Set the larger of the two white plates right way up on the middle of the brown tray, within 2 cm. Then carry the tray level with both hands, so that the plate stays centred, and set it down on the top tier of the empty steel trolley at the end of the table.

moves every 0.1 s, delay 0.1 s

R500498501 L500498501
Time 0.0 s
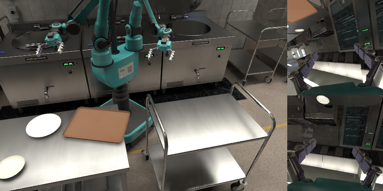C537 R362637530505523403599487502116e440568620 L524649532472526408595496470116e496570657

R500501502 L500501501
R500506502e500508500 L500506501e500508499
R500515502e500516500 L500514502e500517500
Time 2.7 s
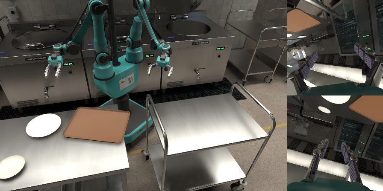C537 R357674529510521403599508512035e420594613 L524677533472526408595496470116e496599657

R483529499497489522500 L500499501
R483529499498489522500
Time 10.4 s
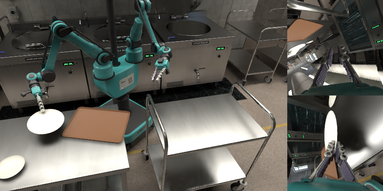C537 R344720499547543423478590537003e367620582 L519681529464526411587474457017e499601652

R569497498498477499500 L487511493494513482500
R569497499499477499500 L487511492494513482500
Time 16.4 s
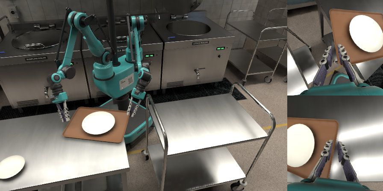C537 R378727488522584450407533514017e400604579 L479727499464577448407466513017e490621618

hold
L500498501
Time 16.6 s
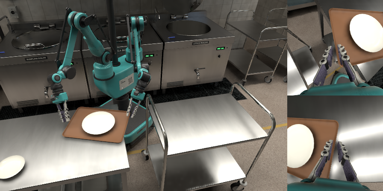C537 R378727488522584450407533514017e400604579 L479728499465577447407467514017e489622617

hold
hold
R501503498 L498502498
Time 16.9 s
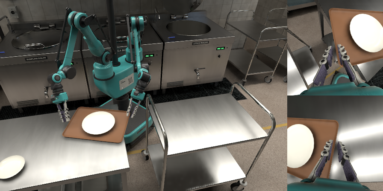C537 R378727488522584450407533514017e400604579 L479728499465578447407467514017e489622617

R502508495 L496506494
R503512492 L494510491
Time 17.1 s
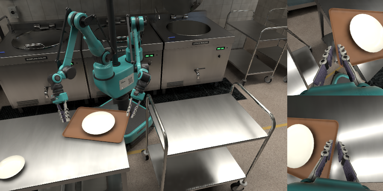C537 R378727488522584450407533514017e400604579 L478728499465577447407467514017e489622617

R504514491 L493512490
R504512492 L494511492
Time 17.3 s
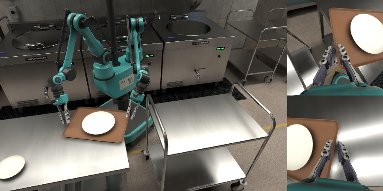C537 R379730486522584450407533514017e399605577 L477730497465578447407467514017e489624615

R503510494 L495509494
R502506496 L497505496
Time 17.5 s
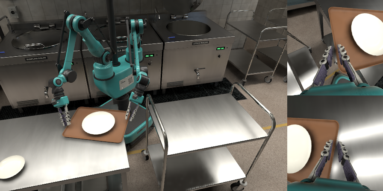C537 R380732485522584450407533514017e398607574 L476732495465578447407467514017e489625613

L498502499
hold
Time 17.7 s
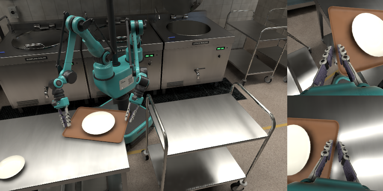C537 R380734484521584450407533514017e398608573 L476733494465578447407467514017e488627612

hold
R500499501499500500483 L500499501500500499483
hold
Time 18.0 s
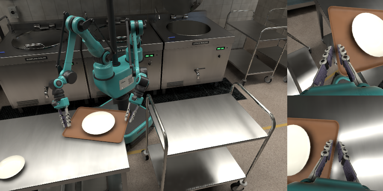C537 R380734484521584450406532514017e398608572 L476734494465577447407467514017e488627612

hold
R500499501500500500500
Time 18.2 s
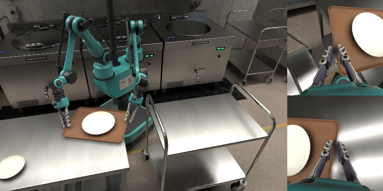C537 R380734484521583449406532514017e397608572 L476734494465578447406468514017e488627612

hold
hold
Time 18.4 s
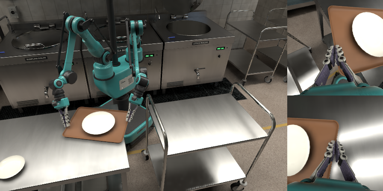C537 R380734484521583449406532514003e397608572 L476734494466578448406468514003e488627612

R500495501 L500494501
R500489501 L500489501
R500482501 L500481501
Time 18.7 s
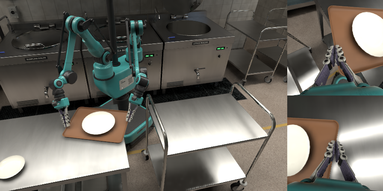C537 R380734484521583449406532514003e397608572 L476734494466578448406468514003e488627612

R500474502 L500474502499500501500
R500472502 L500471502
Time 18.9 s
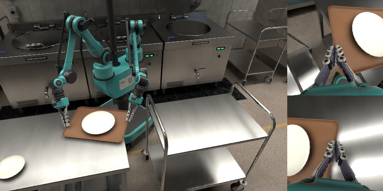C537 R380732483521584450406532514003e398607574 L476732494466578448406468514003e488626613

R500474502 L500474502
R500480502 L500480501
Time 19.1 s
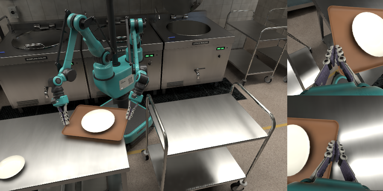C537 R380728483521584449406532514003e400605576 L476728494465578448406468514003e488624615

hold
hold
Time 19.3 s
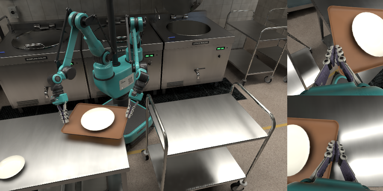C537 R380725483521584449406532514003e401604579 L476725494465578448406468514003e488622616

hold
hold
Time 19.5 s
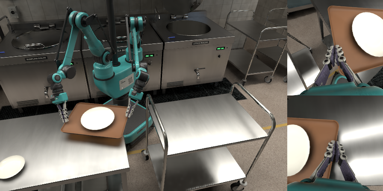C537 R380724484521584449406532514003e402603580 L476724494465578448406468514003e488622616

R507491502 L506492504
R514486503500499500500 L513486507499498500500
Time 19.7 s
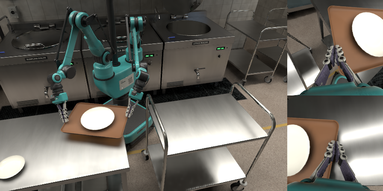C537 R380724483521583449406532514003e402603580 L476724494465578448406468514003e488622616

R526477504500498500500 L525477511
R536470505500497500500 L534470514499497500500
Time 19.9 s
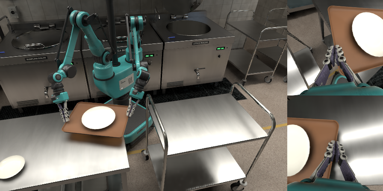C537 R382722484521584449406532514003e403602581 L478722495466578447406468513003e488621617

R547464505500496499500 L545464518499496501500
R556461505500495499500 L553461521499495501500
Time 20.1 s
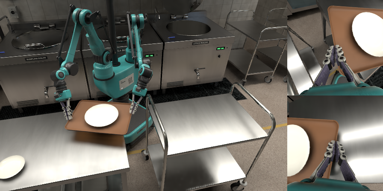C537 R388718484522584450406532512003e406600584 L484717497467578447406468512003e490619620

R562462506500494499500 L559462523499494501500
R566465507499494499500 L562465524499494500500
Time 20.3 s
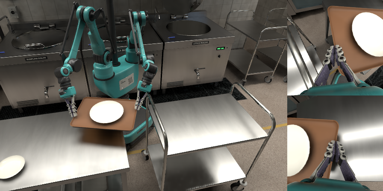C537 R397712484523584451406532510003e411598590 L493711500468578446406468510003e492615624

R569470507499494499500 L565471525499494500500
R572475507499494499500 L567475526499494500500
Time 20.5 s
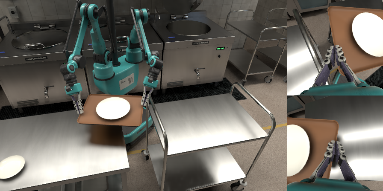C537 R408707485525584451405532507003e415596596 L503706504469578445406468507003e495613628

R573481507500494499500 L568481527500494500500
R574485507500493499500 L569486527500493500500
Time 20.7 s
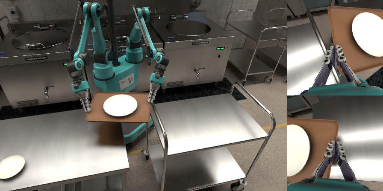C537 R419703486526584452405532504003e418595601 L514703507471577444405468504003e497611632

R575490508500493499500 L569491527500493500500
R575493508499493499500 L569494527499493500500
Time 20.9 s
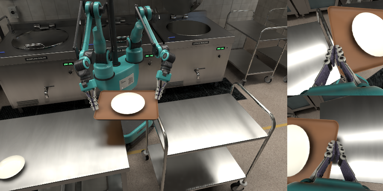C537 R431701486528584453405532501003e420595604 L525701511473578443405468500003e500610634

R576496508499494499500 L569496527499494500500
R575496508500494499500 L568497527499494500500
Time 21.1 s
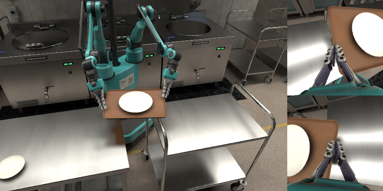C537 R443701487529584454405531497003e421594605 L536701515475578442405468497003e504610636

R576496508500493499500 L568497527500494500500
R576496508500493499500 L568498527500493500500
